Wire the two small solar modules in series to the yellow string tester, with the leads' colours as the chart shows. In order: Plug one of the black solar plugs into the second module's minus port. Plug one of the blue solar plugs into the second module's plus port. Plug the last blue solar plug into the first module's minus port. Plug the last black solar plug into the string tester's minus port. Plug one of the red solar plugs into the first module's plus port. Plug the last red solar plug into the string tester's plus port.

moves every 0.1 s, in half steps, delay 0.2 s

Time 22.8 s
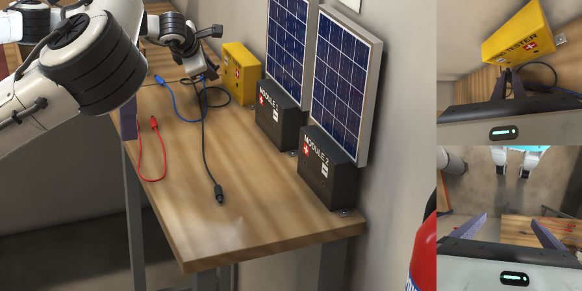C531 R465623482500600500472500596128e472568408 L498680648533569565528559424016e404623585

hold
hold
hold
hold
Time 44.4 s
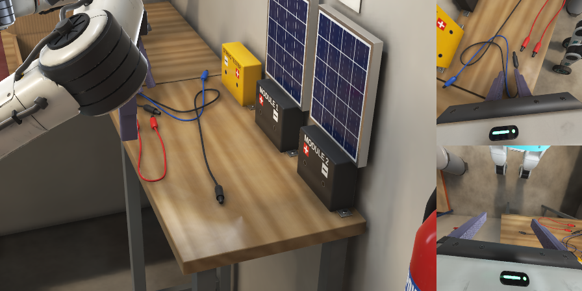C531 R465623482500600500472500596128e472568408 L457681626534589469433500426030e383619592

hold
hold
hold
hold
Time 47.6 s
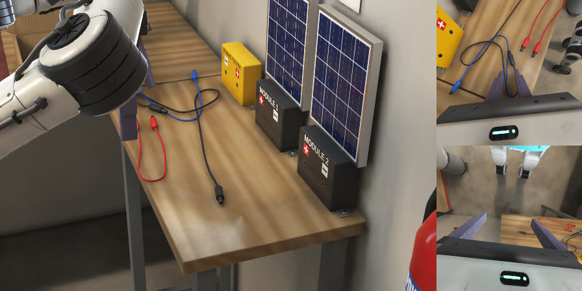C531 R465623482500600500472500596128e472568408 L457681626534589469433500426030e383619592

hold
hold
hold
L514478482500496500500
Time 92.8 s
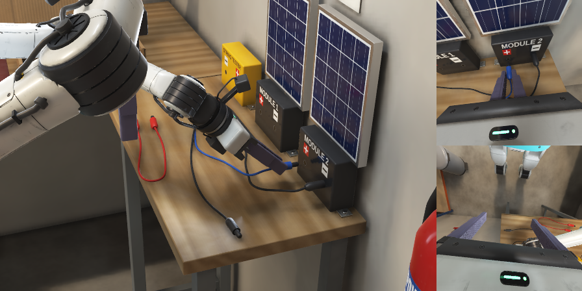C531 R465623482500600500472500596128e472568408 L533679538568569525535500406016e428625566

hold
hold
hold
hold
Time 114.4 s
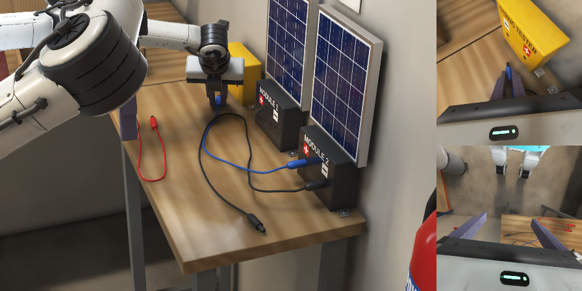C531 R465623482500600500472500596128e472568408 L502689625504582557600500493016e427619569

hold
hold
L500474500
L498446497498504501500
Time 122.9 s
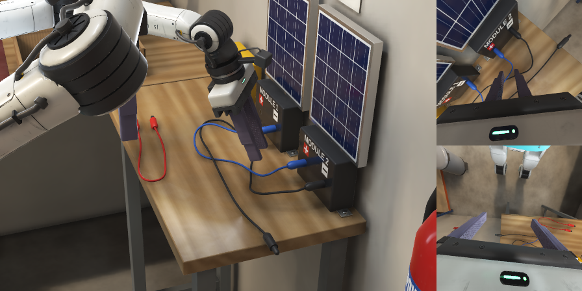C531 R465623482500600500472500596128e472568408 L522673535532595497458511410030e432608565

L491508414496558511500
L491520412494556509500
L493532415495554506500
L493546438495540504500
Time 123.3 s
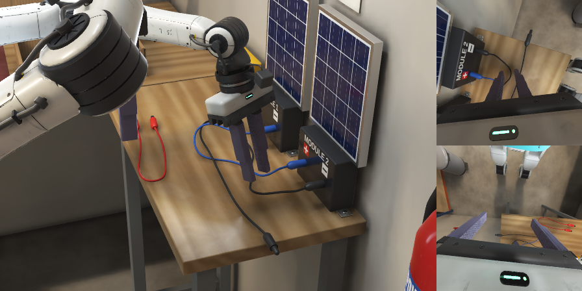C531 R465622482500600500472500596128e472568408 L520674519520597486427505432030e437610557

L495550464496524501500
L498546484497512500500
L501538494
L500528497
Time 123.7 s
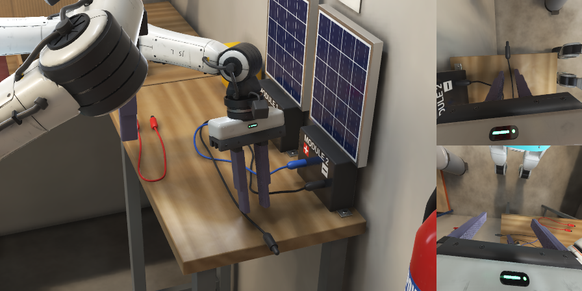C531 R465622482500600500472500596128e472568408 L519684504511597477409500458030e442616547

L501518502500500500470
L501510502
hold
hold
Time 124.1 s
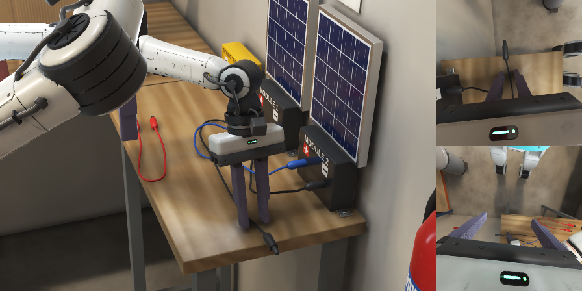C531 R465622482500600500472500596128e472568408 L519690504511597476409500459030e442619546

hold
hold
hold
hold
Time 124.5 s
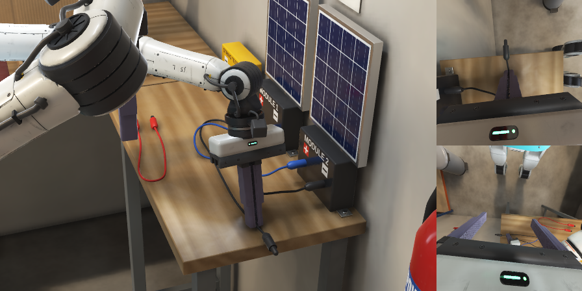C531 R465623482500600500472500596128e472568408 L519690504511597476409500459003e442619546

L494492509
L487484520
L477486532
L470494543
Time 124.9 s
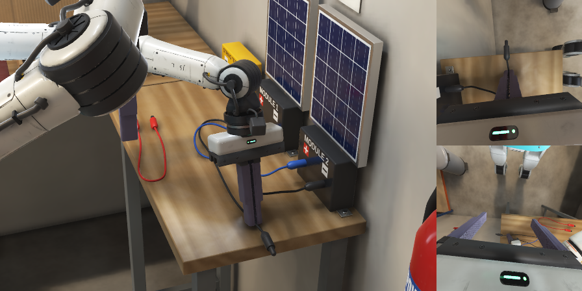C531 R466623482500600500472500596128e472568408 L519689505511597477409500459003e442618547

L467500550
L467500550
L470500543
L475500536
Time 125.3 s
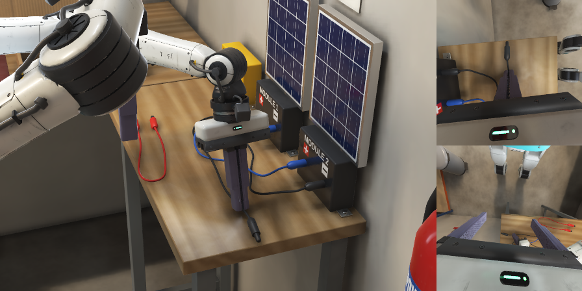C531 R465623482500600500472500596128e472568408 L511687516511597477409501459003e434618560

L484506525
L491510514
L496508505
L498504501500500500527
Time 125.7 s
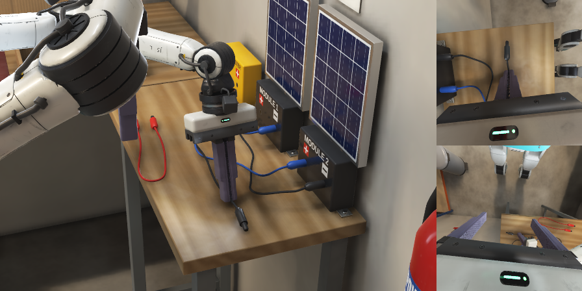C531 R465622482500600500472500596128e472568408 L507688521511597476409500459003e431618565

L500502500
hold
hold
hold
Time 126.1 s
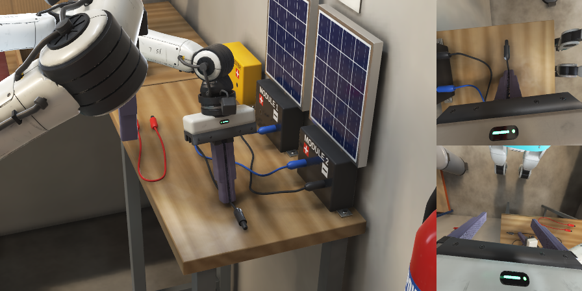C531 R465623482500600500472500596128e472568408 L507689522511597476409500459003e430618566

hold
L500498500
L500490500
L502480499497500500500
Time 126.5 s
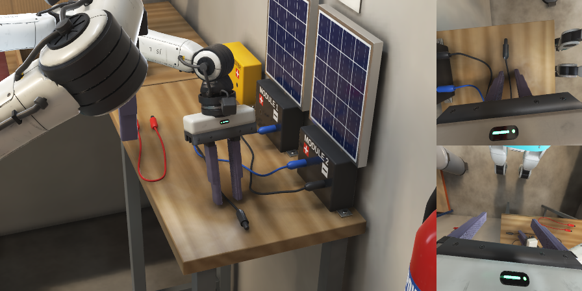C531 R465623482500600500472500596128e472568408 L507689522511597476409500459030e430618565

L504472495484502495500
L504468489469506488500
L506474485459508486500
L510482480456508485500
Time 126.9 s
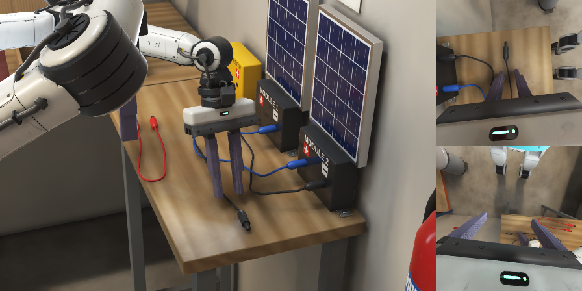C531 R465623482500600500472500596128e472568408 L508684521513594468408499460030e429618567

L512490479461506484500
L512494479466504485500
L510496483476502491500
L507498490485502494500
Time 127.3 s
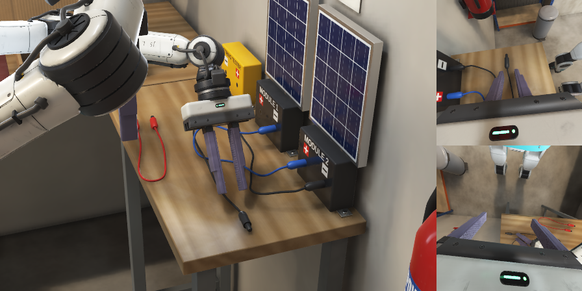C531 R465623482500600500472500596128e472568408 L510681516522577439406500466030e422627572

L504498492492502496500
L502500496496500498500
L500500497
hold
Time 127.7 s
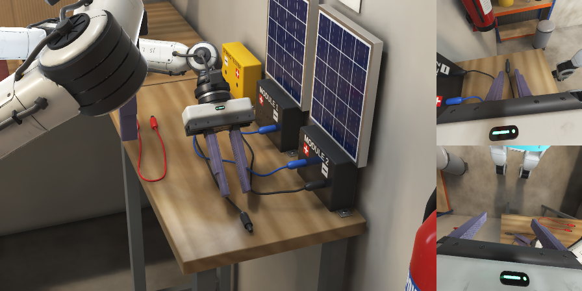C531 R465623482500600500472500596128e472568408 L511680514523571434406500467030e421629571

hold
hold
hold
hold
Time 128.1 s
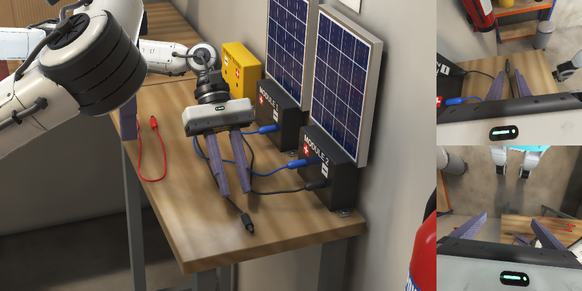C531 R465623482500600500472500596128e472568408 L511680514523571433406500467030e421630571

hold
hold
hold
hold
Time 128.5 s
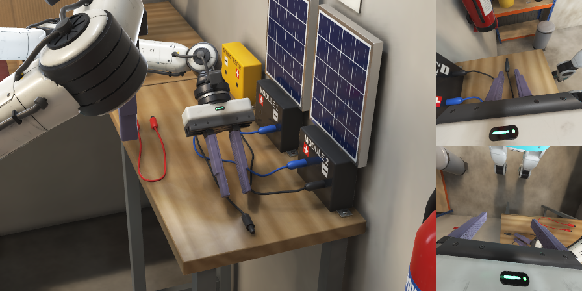C531 R465623482500600500472500596128e472568408 L511680514523571433406500467030e421630571

hold
L516496471500504500500
L531496444501508502500
L531514442503508500500
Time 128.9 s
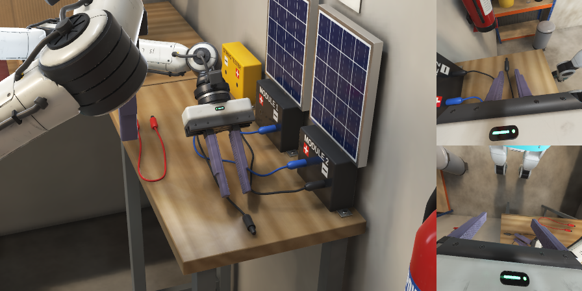C531 R465622482500600500472500596128e472568408 L512680512523571433405500468030e423630570

L523532458502508499500
L512542479
L505538494
L501524502
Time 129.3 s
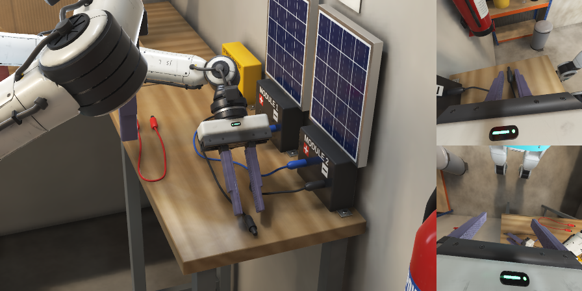C531 R465623482500600500472500596128e472568408 L517685503519571432404500473030e431631560

hold
hold
L500500500501500502470
hold
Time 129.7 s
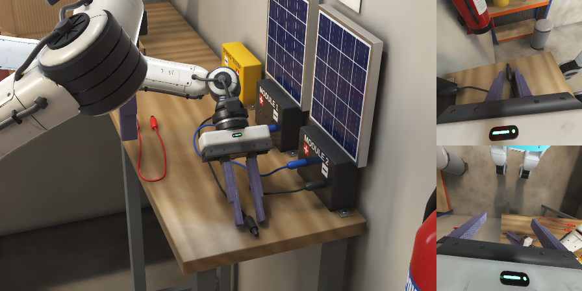C531 R465622482500600500472500596128e472568408 L517688503519571432404500473030e431632559

hold
hold
hold
hold
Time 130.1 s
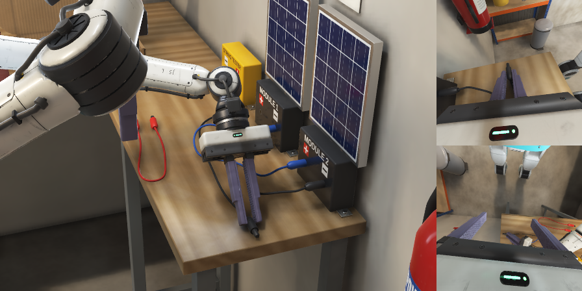C531 R465623482500600500472500596128e472568408 L518688503518572433404499473016e431632559

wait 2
L498474501
L498444504503496500500
L493420520505490504500
L484410539508484507500e482442549
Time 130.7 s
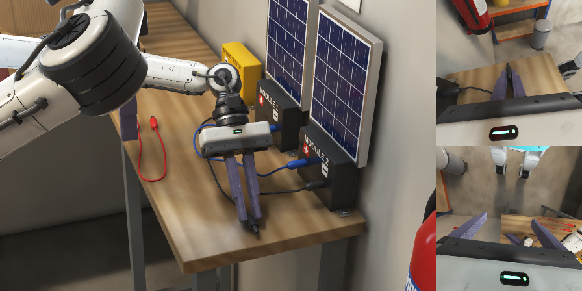C531 R466623482500600500472500596128e472568408 L517685503519572433404500473016e431631560

L476412561510480507500
L468424574512478509500
L465438584512476509500
L466448591514472509500
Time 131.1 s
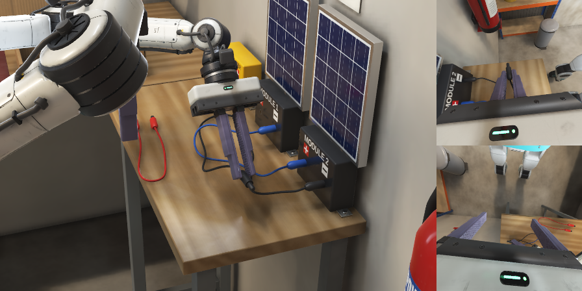C531 R465623482500600500472500596128e472568408 L512664515525578443409498458016e423618573

L465454596513470508500
L466458598515470506500
L469462601514468505500
L471466602512466503500
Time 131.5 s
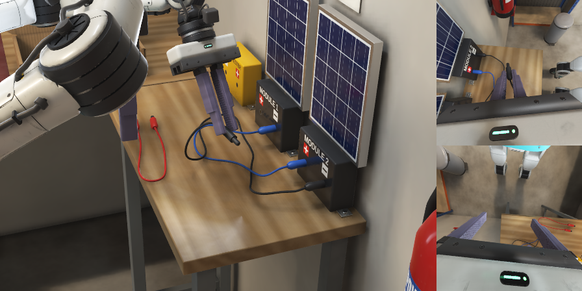C531 R465623482500600500472500596128e472568408 L506655533531584455419498441016e415611581

L473470603512464503500
L472476606513462500500
L473484608512462499500
L473494608510462497500
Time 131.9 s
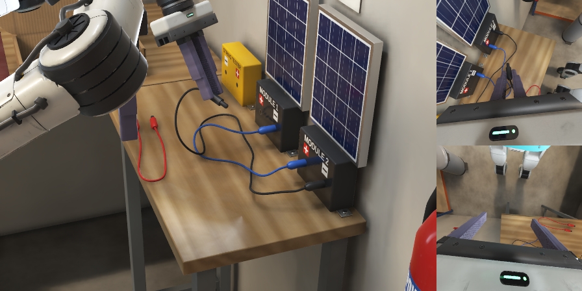C531 R465623482500600500472500596128e472568408 L499648555539588473438503422016e403606587

L475506606511462494500
L475516606511462492500
L477528605508462491500
L477538602507464490500e446508511
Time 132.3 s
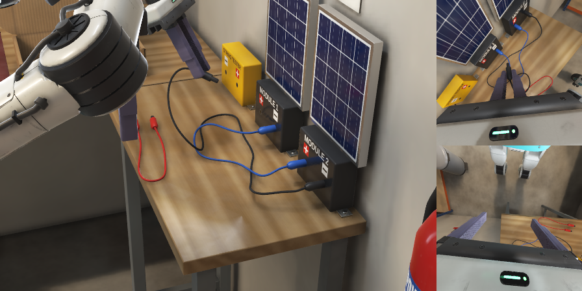C531 R465623482500600500472500596128e472568408 L493647579547588492463512408016e390605592

L479544601508466487500e446506508
L479546601508466487500
L481546602506468485500
L485548599505468484500
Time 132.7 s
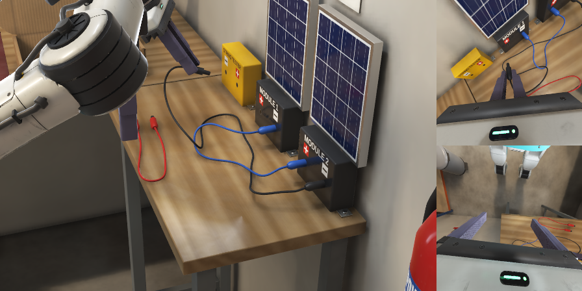C531 R465623482500600500472500596128e472567408 L488656601554584511490519402016e378607594

L487550600504470485500
L491552597504474485500
L499554598504476485500
L511552594504478485500
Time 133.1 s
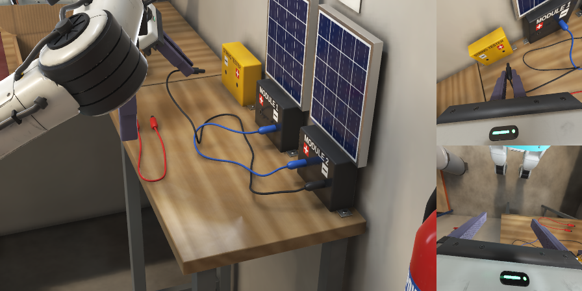C531 R465622482500600500472500596128e472568408 L484668626559576528517521404016e371610594

L531544577503482488500
L542534556503488490500
L542520533502492493500
L535510516e541506494
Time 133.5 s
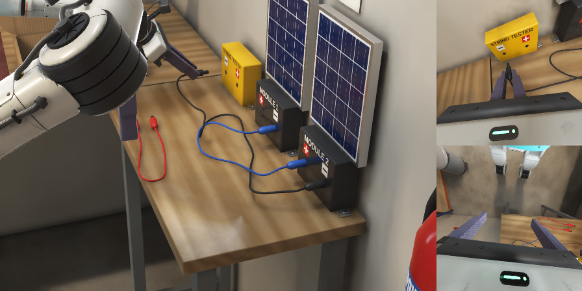C531 R465622482500600500472500596128e472567408 L488677641561570536531521407016e375614594

L523504508
L512500503
hold
L502500499
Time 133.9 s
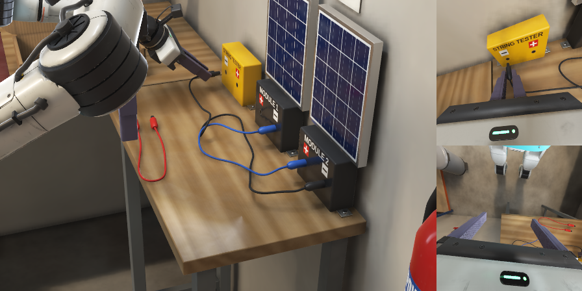C531 R466623482500600500472500596128e472568408 L494679645562569538534521408016e384616592

L502500499
hold
L502500499
L508500501
L517500502
L519498506498500501500
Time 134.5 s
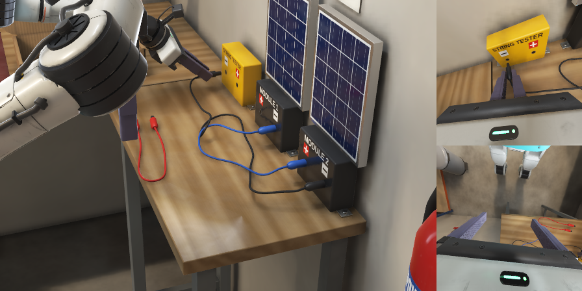C531 R465622482500600500472500596128e472568408 L495679645562569538534521408016e385616592

L516498505
L515498506
L516500505
L518500504502500499500
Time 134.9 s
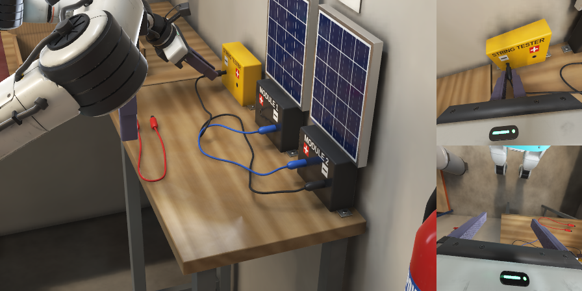C531 R465622482500600500472500596128e472568408 L499679647561569538534520408016e390617591

L522500506
L522500506
L525500506
L530500510
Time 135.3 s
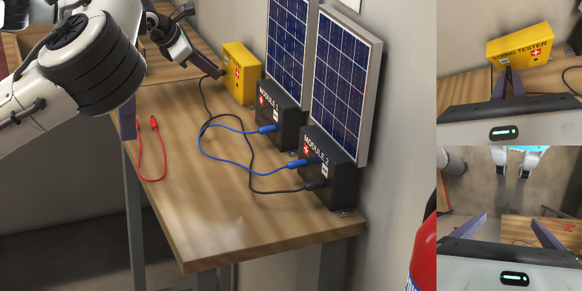C531 R465622482500600500472500596128e472568408 L501679647560570538534521408016e394618590

L532500509
L528498507
hold
hold
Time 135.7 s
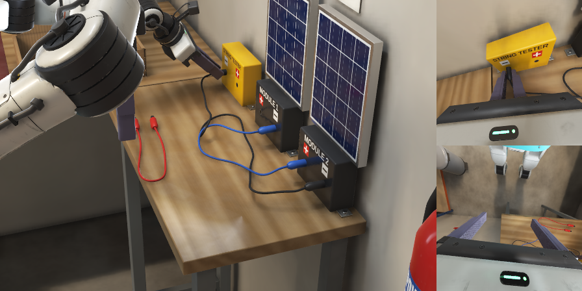C531 R465622482500600500472500596128e472568408 L502679648559571538534521408016e397618589

hold
L514500502
L503500498
L499500496
L499498496
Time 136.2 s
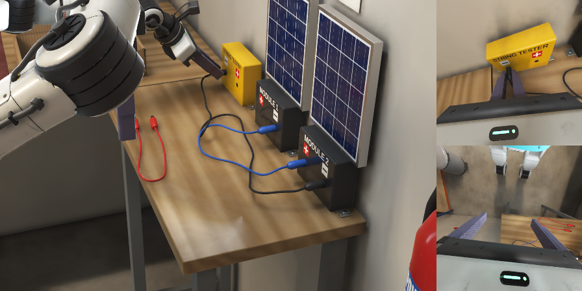C531 R465622482500600500472500596128e472568408 L502679648560570538534521408016e395618590

hold
hold
L499498496500502500514
L502498496
hold
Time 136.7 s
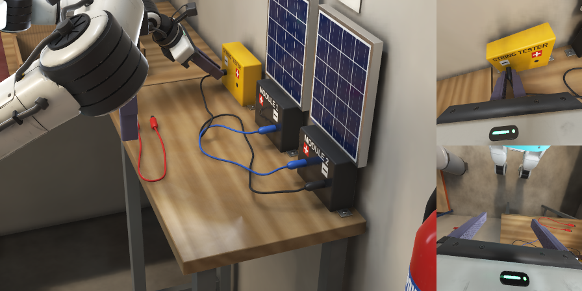C531 R466623482500600500472500596128e472568408 L502679648561569539534521408016e394618590

hold
hold
hold
hold
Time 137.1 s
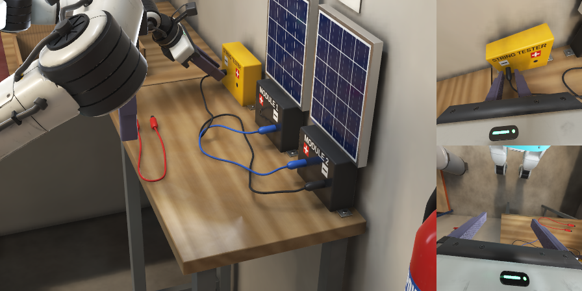C531 R465622482500600500472500596128e472568408 L502679647561569538533521408030e394618590

hold
L490482490
L479462476497496500500
L466458451490482503500
L454470429479466506500
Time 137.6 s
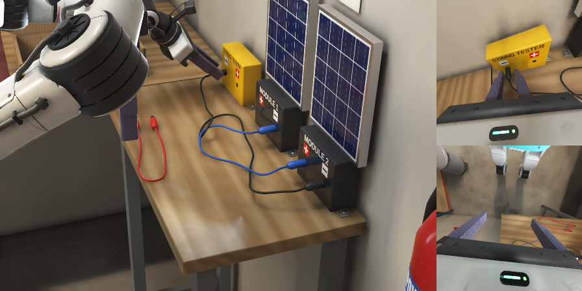C531 R466623482500600500472500596128e472568408 L500676646561569538534521408030e392617591

L448484421475452506500
L448494424476446505500
L453502428479444506500
L455504431481442504500e522492496
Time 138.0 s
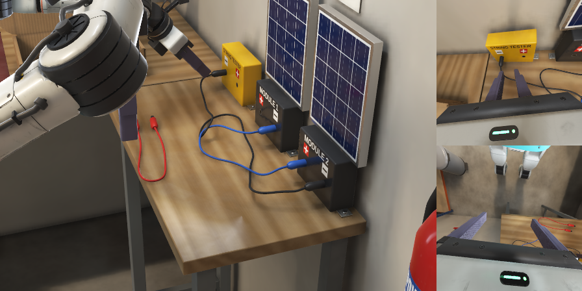C531 R465623482500600500472500596128e472568408 L489671629546577544561508421030e384612593

L458504431485442504500
L457504432488440504500
L457506432491440502500
L457504430494440502500
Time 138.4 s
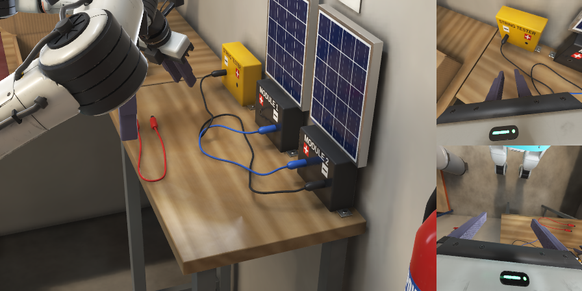C531 R465622482500600500472500596128e472567408 L481671616527583549586502449030e388611592

L455508426498440501500
L453512425503440500500
L457524432504448499500
L465534446506460501500e537516482
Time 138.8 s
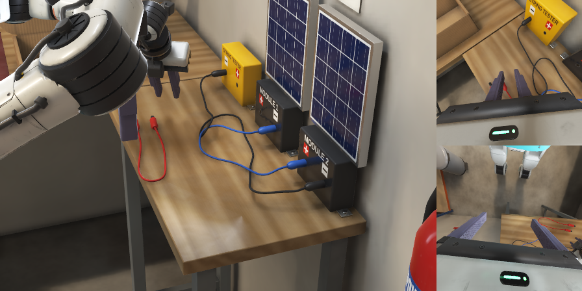C531 R465623482500600500472500596128e472568408 L471672599502584555600500497030e399614589

L479536468504472502500
L492532486503484500500
L498522497
L500510500500498500500
